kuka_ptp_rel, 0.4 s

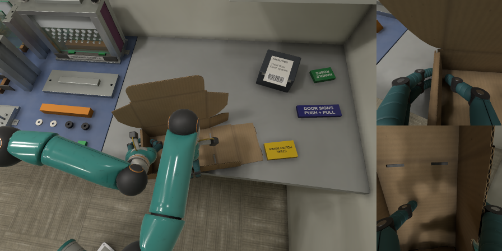R joints 110 33 -63 37 -102 95 -17, 681 -156 802, -4 -5 -100, -71 -70 7, 84, tips 0 -52 145, 12 50 147, -12 49 146. L joints 122 16 -92 64 -118 96 30, 634 -2 813, 48 48 -74, 71 -71 0, 19, tips 0 19 145, 12 -17 147, -12 -17 146. Torso joints 356. Base. Camera 544 -319 1505, 29 32 -90, 60 -79 -8

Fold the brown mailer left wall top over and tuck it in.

R: PTP_REL {A1 1.36, A2 5.37, A3 2.22, A4 8.02, A5 2.10, A6 2.36, A7 2.87}
R: GRIP(66.2)
R: SET_thumb({thumb_x 0.0, thumb_y 5.4, thumb_z -0.5})
R: SET_index({index_x 0.0, index_y -4.7, index_z -0.1})
R: SET_middle({middle_x 0.0, middle_y -4.6, middle_z 0.0})
L: PTP_REL {A1 0.01, A2 0.78, A3 0.00, A4 1.64, A5 0.00, A6 0.37, A7 0.81}
L: GRIP(14.3)
L: SET_thumb({thumb_x 0.0, thumb_y -4.7, thumb_z 0.1})
L: SET_index({index_x 0.0, index_y -4.8, index_z 0.1})
SET_base({forward 0.3, left -0.2, turn_left -0.04})
